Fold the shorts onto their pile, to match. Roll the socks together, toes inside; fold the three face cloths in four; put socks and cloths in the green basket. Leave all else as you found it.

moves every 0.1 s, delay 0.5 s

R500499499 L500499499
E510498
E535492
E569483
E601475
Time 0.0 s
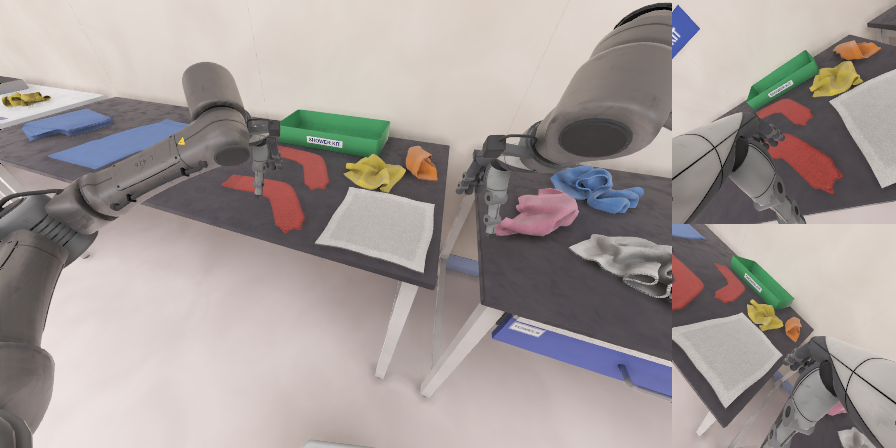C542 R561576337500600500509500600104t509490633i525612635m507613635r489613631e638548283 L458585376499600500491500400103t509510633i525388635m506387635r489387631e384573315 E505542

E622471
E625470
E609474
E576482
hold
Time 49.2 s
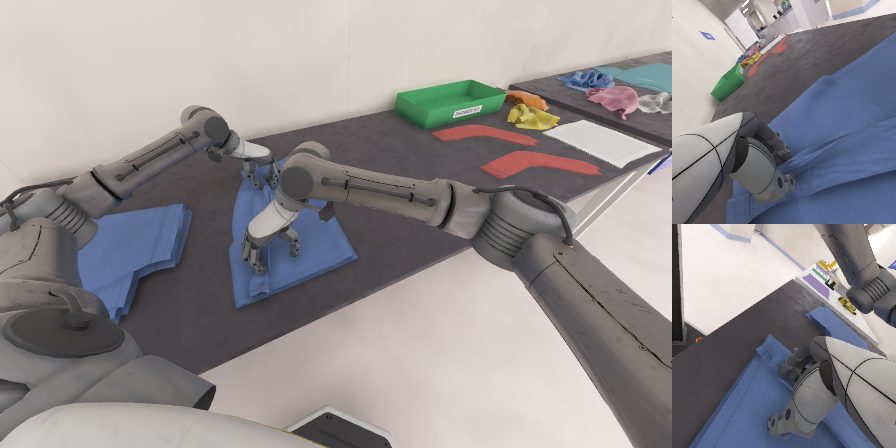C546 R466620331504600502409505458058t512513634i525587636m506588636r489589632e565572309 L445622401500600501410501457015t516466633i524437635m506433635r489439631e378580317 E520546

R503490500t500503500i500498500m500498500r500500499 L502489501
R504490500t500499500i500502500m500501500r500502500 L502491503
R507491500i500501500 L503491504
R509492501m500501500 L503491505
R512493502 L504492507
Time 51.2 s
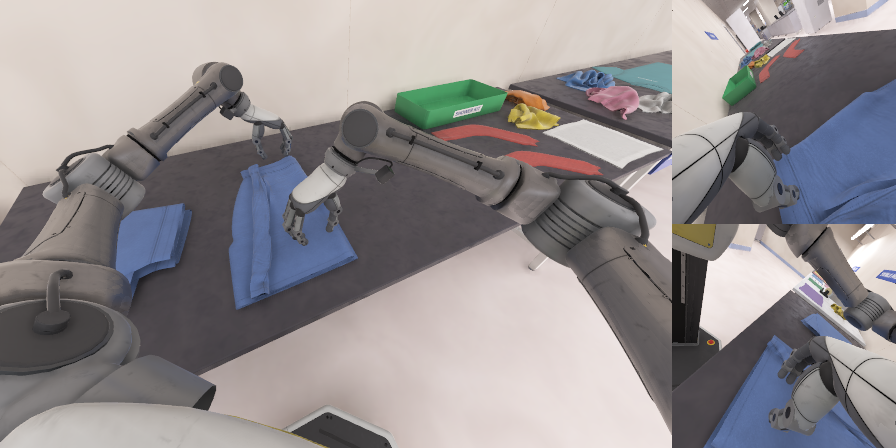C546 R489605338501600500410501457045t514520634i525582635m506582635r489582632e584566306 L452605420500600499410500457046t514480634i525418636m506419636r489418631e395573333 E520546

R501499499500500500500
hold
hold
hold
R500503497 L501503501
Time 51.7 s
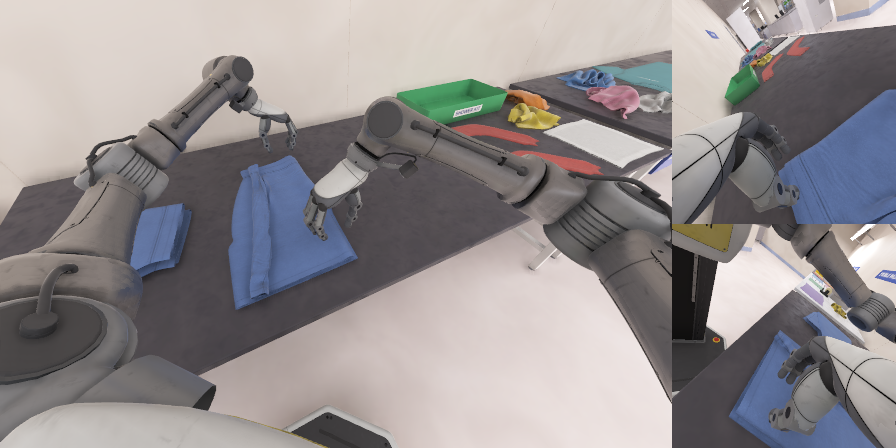C546 R498604340501600500410501457045t514520634i525582635m506582635r489582632e590565304 L454605427500600499410499457046t514480634i525418636m506419636r489418631e403572338 E520546

R499508495 L502507504501500500500
R499513493500500501500 L503512507
R500516493 L503515507
R500518495 L502517505
R500518496 L501516503
R500517497 L500516501
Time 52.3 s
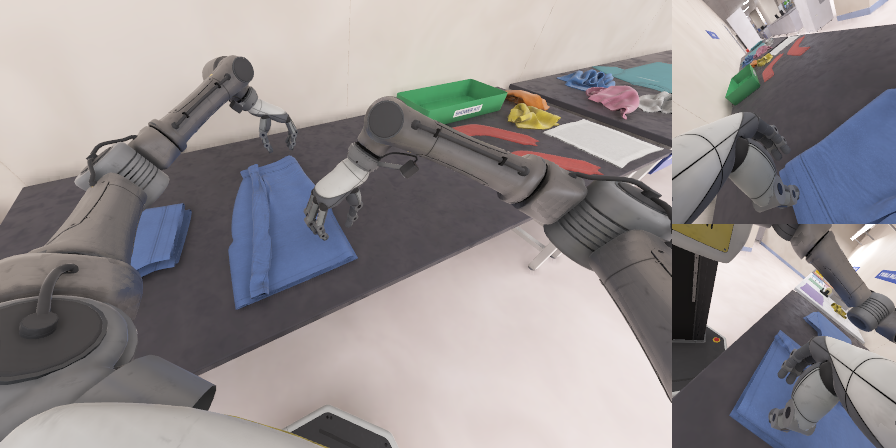C546 R499605340501600500410501457045t514520634i525582635m506582635r489582632e590566304 L454605428500600499410500457046t514480634i525418636m506419636r489418631e404572338 E520546

R501515498 L500515500
R501512498 L501511499
R501509498 L501508499
hold
hold
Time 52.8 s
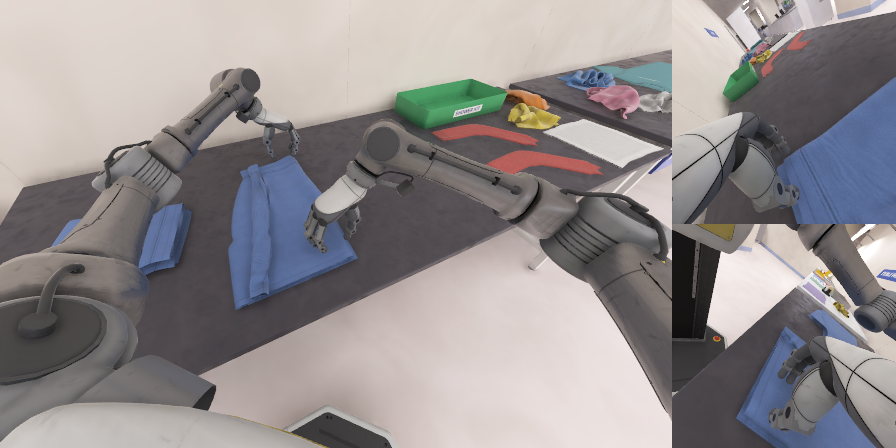C546 R498614338500600500410500457045t514520634i525582635m506582635r489582632e591572303 L455613431500600500410500457046t514480634i525418636m506419636r489418631e408575340 E520546

R500499499
hold
L501499498
R501500499 L501500498
R501501499 L500501498
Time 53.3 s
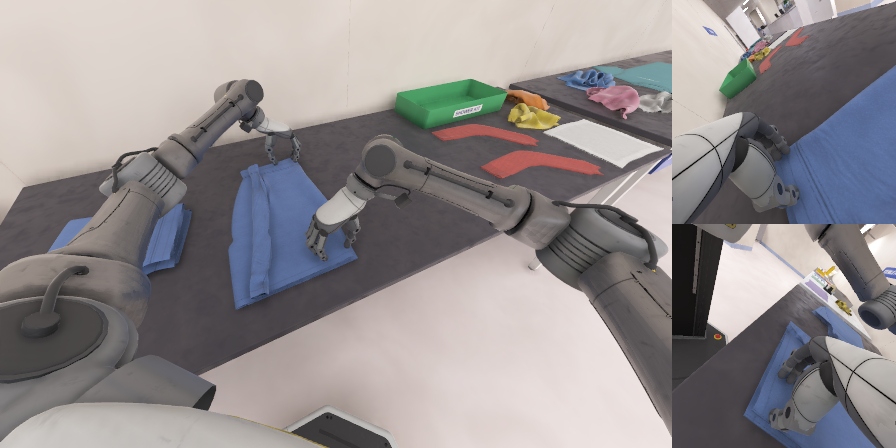C546 R498619338500600500410500457045t514520634i525582635m506582635r489582632e591575302 L455619432500600500410500457046t514480634i525418636m506419635r489418631e409577339 E520546

L500502498
R500501498 L501502498
R500502498 L501502499
R500502499 L501502499
R501502499 Lm500499500
R501502499 L500502498
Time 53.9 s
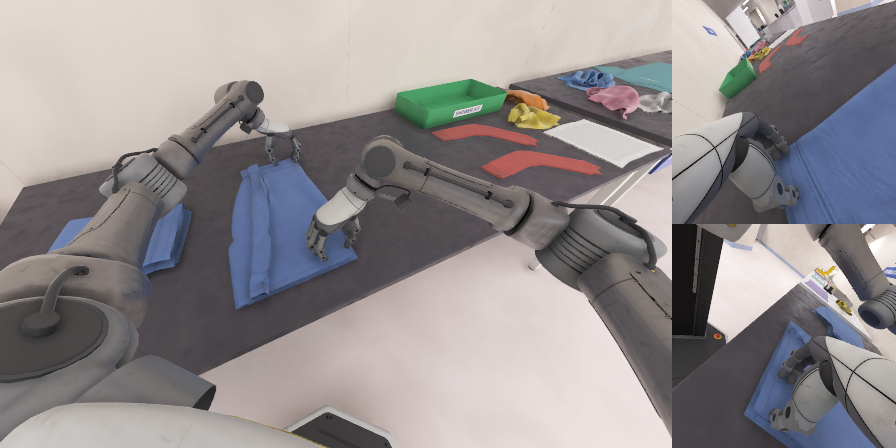C546 R498620338500600500410500457045t514520634i525582635m506582635r489582632e591576302 L455620432500600500410500457045t514480634i525418636m506419635r489418631e409578339 E520546

Lt500499500
R500502499
L501502499
Lm500498500
hold
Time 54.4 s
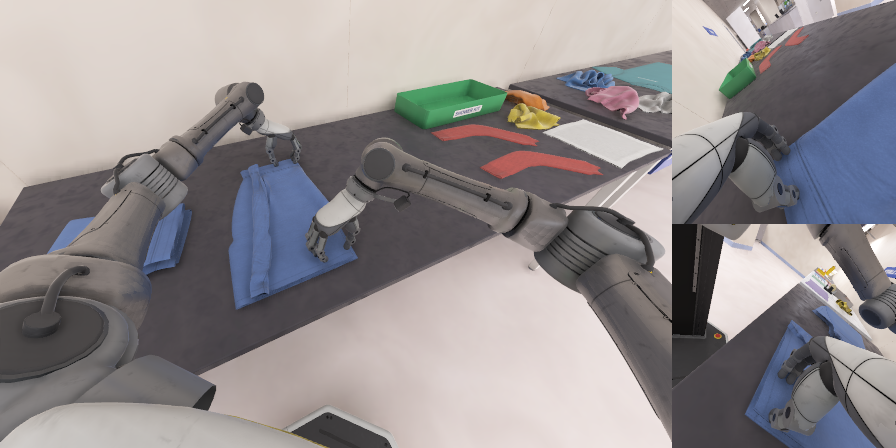C546 R498621338500600500410500457045t514520634i525581635m506582635r489582632e591576302 L455621432500600500410500457045t513481634i525419635m506419635r489418631e409578340 E520546

Li500498500
Ri500501501m500501501 Lt500500501
Rt500499501
hold
Ri500502500 Lm501499501
Rt500502500i500498500m500499501r500498500 Lt501497500i500499501m500500501r500501500
R500502499t501505500i500494500m500495500r500495500 L499502498t501494500i500504501m500504501r500505500
R499502498t501507500r500494500 L498502498t501493499i500504500m500505500
R498502498i500493500m500494500r500494500 L498502497t501493500i500506500m500505500r500505500
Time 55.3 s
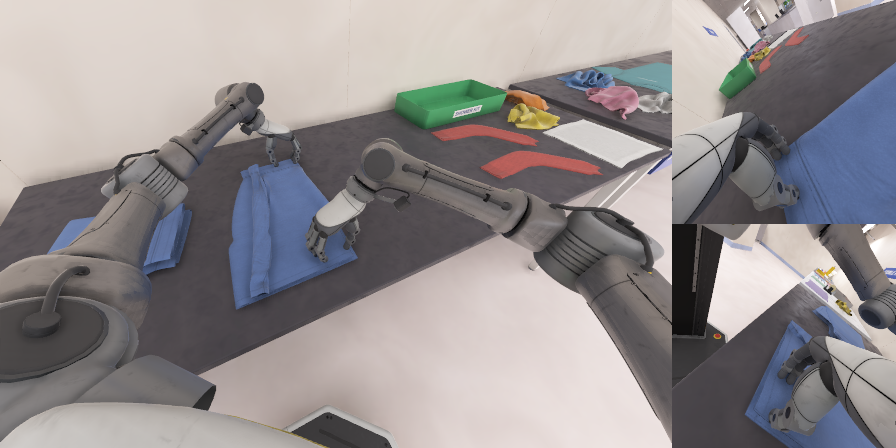C546 R498621338500600500410500457045t513520634i525581636m506581635r489582632e590577302 L455621432500600500410500457045t513480635i525419635m506418635r489418631e409578340 E520546

R498502498t501506500i500493500m500495500r500494500 L498502497t501494500i500506500m500506500r500505500
R498502498t501506500i500493500m500495500r500494500 L497502497t501495500m500505500r500505500
R498502497t501506500i500493500m500495500r500494500 L497502497t501494500i500506500m500505500r500505500
R498502497t501506499i500492499m500495500r500494500 L497502497t501494500i500507500m500506500r500505500
R498502498t501507499i500492499m500495500r500494500 L497502497t501495500i500507500r500505500
R498502498i500493499m500495500r500494500 L497502497t501494500i500508500m500505500r500505500
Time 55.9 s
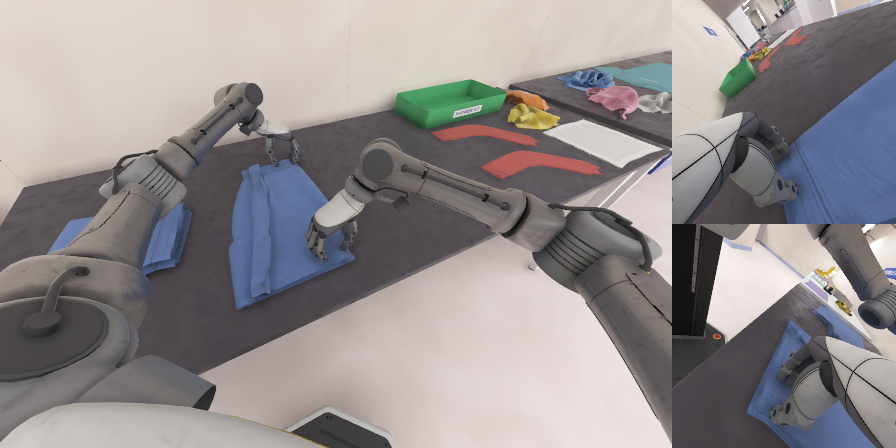C546 R497621338500600500410499457034t514525635i525575636m506576635r489575632e590577303 L454621432500600500410500457035t514474635i525423636m507423635r489423631e409578339 E520546

R498502498t501505500i500494500m500495500r500494500 L497502497t501493499i500508499m500506499r500505500
R498503498t501505500i500494500m500495500r500494500 L497502497i500509499m500506500r500505500
R498502498t501506500i500494500m500495500r500494500 L497502497t501493499i500509499m500505500r500505500
R499503497t501507499i500493499m500495500r500494500 L497502497m500505500r500505500
R498503497t500502499i500493499m500495500r500494499 L496502497i499503499m500506500r500505500
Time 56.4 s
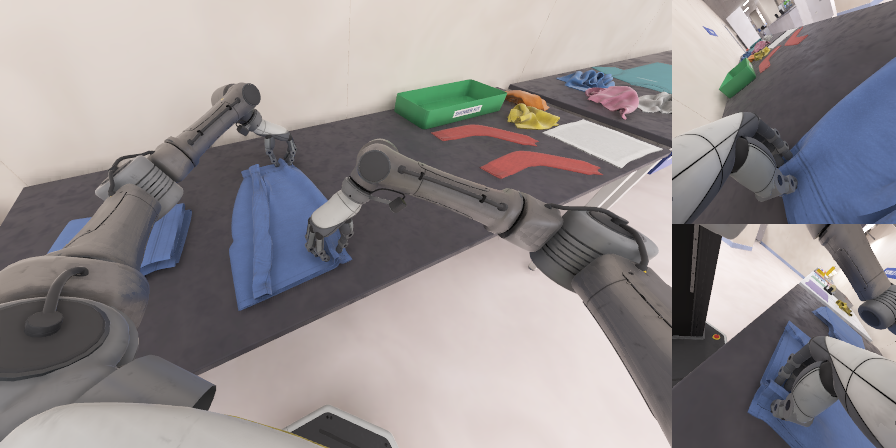C546 R495621337500600500410500457019t515532634i525566636m507569635r489566632e589577303 L453621431500600500410500457021t515468635i525430636m507431636r489431631e407579339 E520546

R498503497i500493499m500495500r500494499 L496503497t500499500m500506500r500505500
R498503498i499494499m500495500 L496503497m499505499r500505500
R499502498i499495499m500495500 Lt502483495i498512497m499506497r500505500
Rm500495500 Lt504467486i497520492m499510494
R500503499m500494500 L500502499t506455476i496527487m499514492
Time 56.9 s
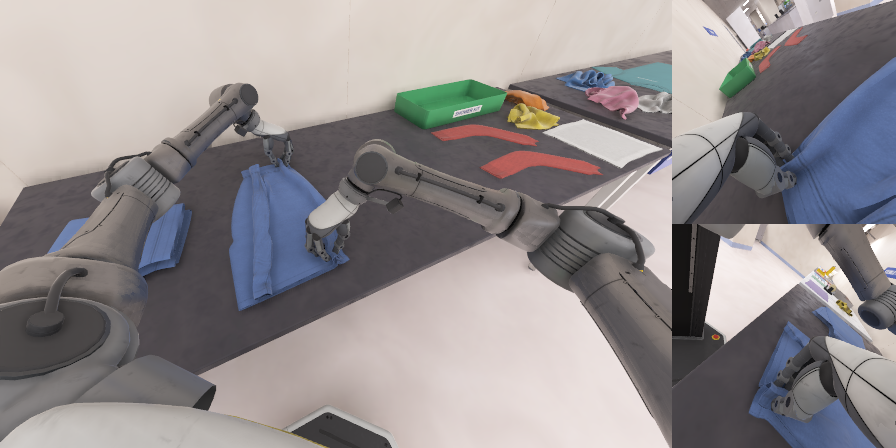C546 R494621336500600500410500457010t516534635i525559636m507562635r489557632e588577303 L452621430500600500410500457010t516464635i526437637m507437636r489439631e406579338 E520546

Rt502512498i499496499m500498499 Lt506457477r500501500
R501503499t503529491i497488495m499493496 L500502499t506458477
Rt506544481i494480490m499489493 Lt506458477
Rt507548477i493477488m499487493 Lt506458477i496526487r500501500
Rt506547477 Lt506458477i496527487
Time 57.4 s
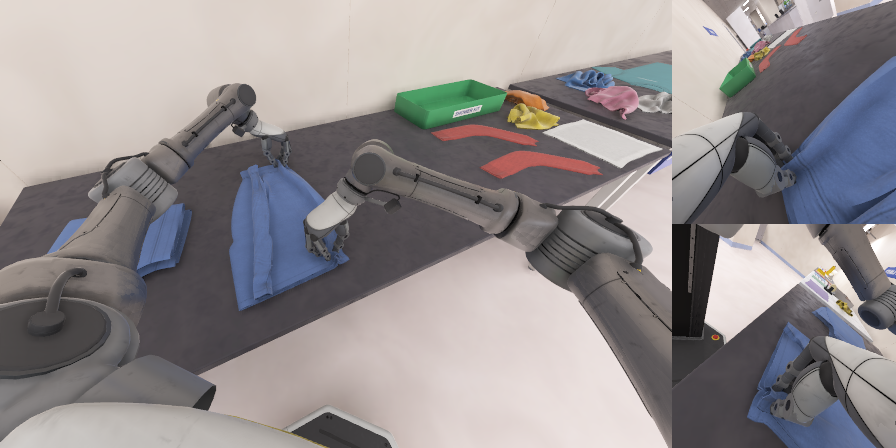C546 R493621336500600500410500457008t515530635i525553635m507556636r489552631e588577303 L450621430500600500410500457006t517462634i525440636m506440636r489446631e405579338 E520546

Rt506547477m497487494 Lt506458477m500514493
Rt507547476i493478488 Lt506458477
Rt507548476m496487494 Lt506458477
Rt507548476 Lt506458477r500501500
Rt507548476 Lt506458477
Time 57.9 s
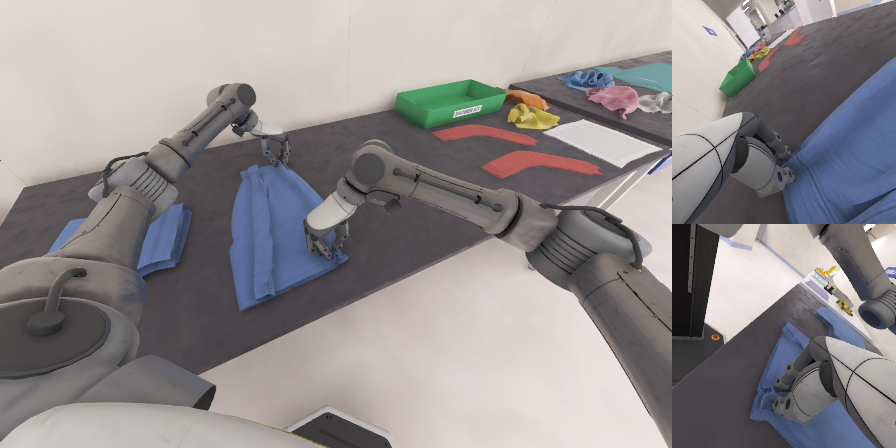C546 R493621336500600500410500457002t516534635i525550634m509553634r489552631e588577303 L450620430500600500410500457004t517460634i525439636m506440636r489446631e405579338 E520546

R500499499t507548476 L500499498t506458477
R498493498t507548476 L498494498t506458477
R495485497t507548476 L497489497t506458477
R493476495t507547476m496486493 L495482496t506458477m498515493
R491472494t507547476 L493478496t506458477
R490473494t507547476 L492478495t506458477
R488475494t507547476 L491480495500501500500t506458477
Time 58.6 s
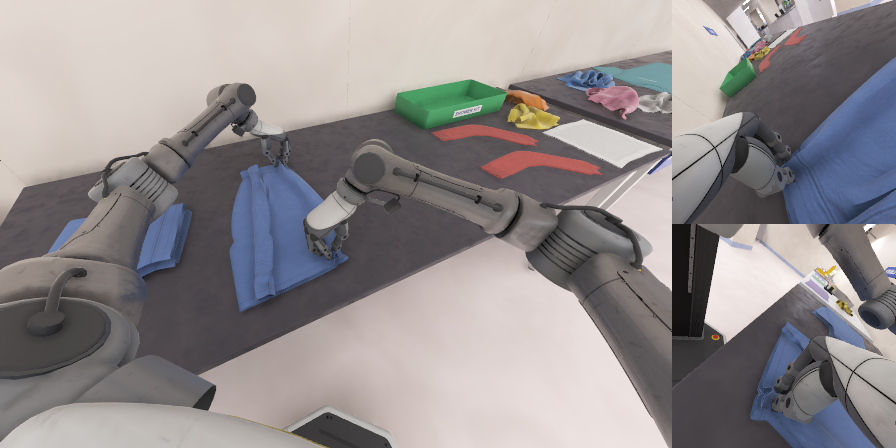C546 R493620336500600500410500457001t516534635i525550634m509552635r489552631e588576303 L450620430500600500410500457004t517460634i525439636m507440636r489447632e405579338 E520546

R486476494t507547476m497486492 L489481495t506458477i495527487
R485477493t507547476 L489483495t506458477
R485479493t507547476 L489485494t506458477
R487483494t507547476 L489487494t506457477
R490488495t507547476 L492490495t506457477
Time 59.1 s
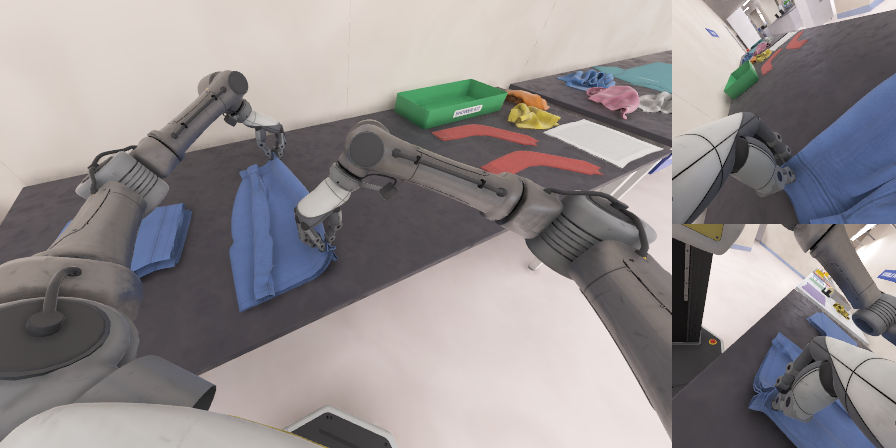C546 R489610334500600500410500457000t516535635i525551635m508552636r489552631e586571305 L448612428500600500410500457004t517460634i525440636m505440636r489447632e402575337 E520546

R494492496t507547476 L495493497t506457477r500501500
R497496497t507547476 Lt506457477i495528487
Rt507547475 L500498498t506457477
Rt507547475 L501499498t506457476
Rt507547475 Lt506457476i495528486m500516492
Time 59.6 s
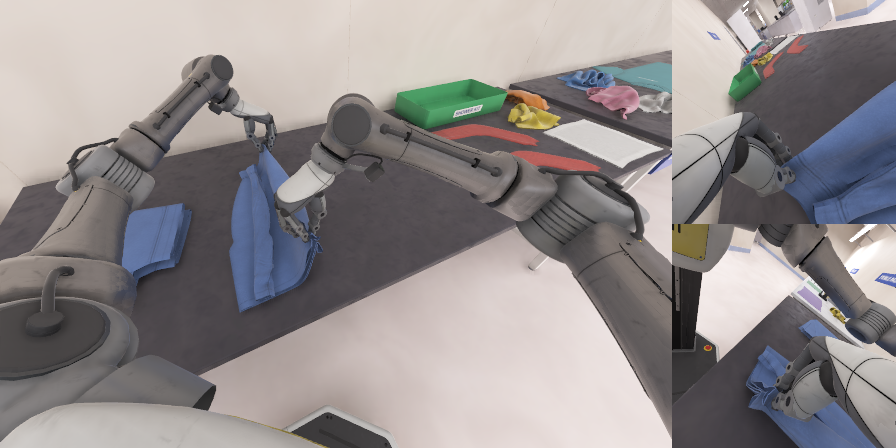C546 R482599331500600500410500457000t516536635i525551635m507552636r489552631e580564308 L442605426500600500409500458004t517460634i525440636m505440636r489448632e398572335 E520546

Rt507547475 Lt506457476
Rt507547475 Lt506457476
Rt507547476 Lt506457476
Rt507547476 Lt506457476
Rt507547475 Lt506457476
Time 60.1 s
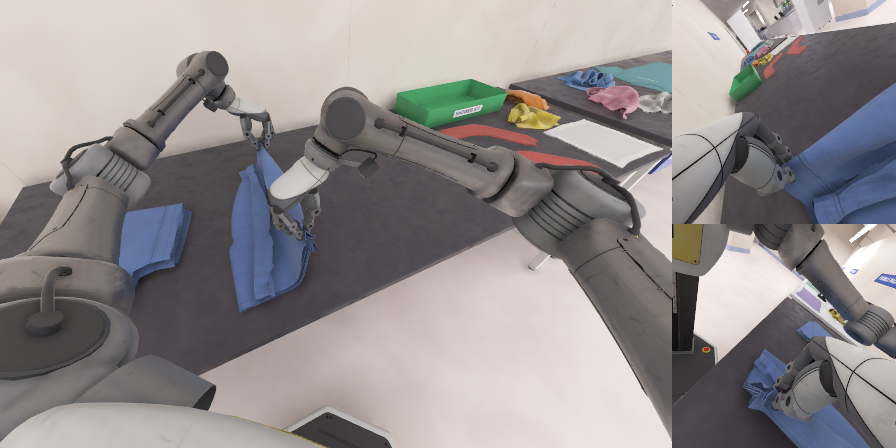C546 R480597331500600500410500457000t516536635i525551635m507552636r489552631e579563308 L440603426500600500409500458004t517460634i525440637m505440636r489448632e397571334 E520546

Rt507547475 Lt506457476
Rt507547475 Lt506457476
Rt507547475 Lt506457476
Rt507547475 Lt506457476
Rt507547475 Lt506457476
Rt507547475 Lt506457476
Rt507547475 Lt506457476
Rt507547475 Lt506457476
Rt507547475 Lt506457476
Rt507547475 Lt506457476
Rt507547475 Lt506457476
Rt507547475 Lt506457476
Rt507547475 Lt506457476
R500497498t507547475 L500497498t506457476
R497491497t507547475 L498493498t506457476
R492484496t507547475 L495487497t506457476
R487477495t507547476e487485504 L492482496t506457476
R484472493t507547476e486481504 L490478495t506457476
R483470493t507547475e484478504 L490476495t506457476
R483469493t507547475 L490475495t506457476
R483469493t507547475 L490476496500500501500t506457476
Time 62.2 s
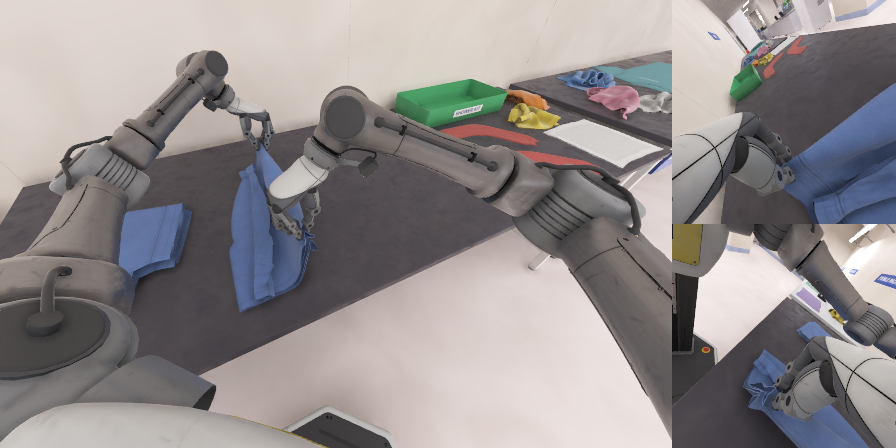C546 R479596330500600500410500457000t516536635i525552635m507553636r489552631e578563308 L440603426500600500409500458003t517460634i525440637m504441636r489448632e397570334 E520546

R483470493t507547475 L489477496t506457476
R484471493t507547475 L491478496t506457476
R486475494500501501500t507547475 L492480496t506457476
R489480495t507547475 L494484496t506457476
R493485496t507547475 L496488497t506457476
